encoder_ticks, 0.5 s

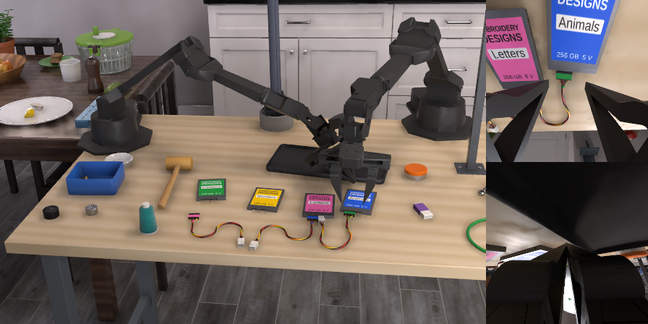R joints 66 55 54 -32 27 45, 392 157 818, 51 55 -66, -70 71 5, 0. L joints 37 45 56 -4 70 21, 534 132 842, 17 -5 -98, 29 96 0, 46. Camera 1751 -107 1534, -90 0 -44, 2 100 -4
2800,2674,2667,1685,2356,2566,0,2466,2557,2687,2007,2840,2288,46

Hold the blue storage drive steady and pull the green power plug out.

2801,2672,2670,1677,2354,2574,0,2481,2544,2707,2004,2833,2301,46
